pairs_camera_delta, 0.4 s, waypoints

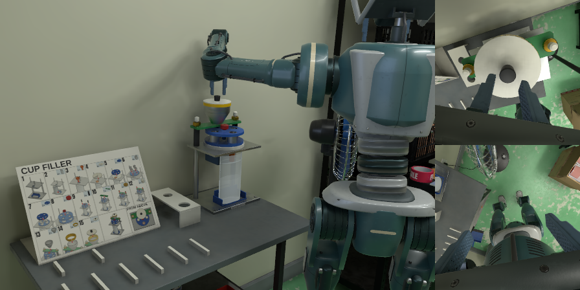R 533 -341 1369, -3 96 27, 98 8 -17, 110. L 3 -210 1690, -2 96 27, 99 -2 16, 36. Base. Camera 705, 3 -96 -27

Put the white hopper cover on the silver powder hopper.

R: position x=+0 y=+0 z=+0 | L: position x=+30 y=+9 z=-83 rotation rx=-0.1 ry=+0.1 rz=-0.3 grip=+40 | base forward=+0 left=+0 turn_left=+0.0
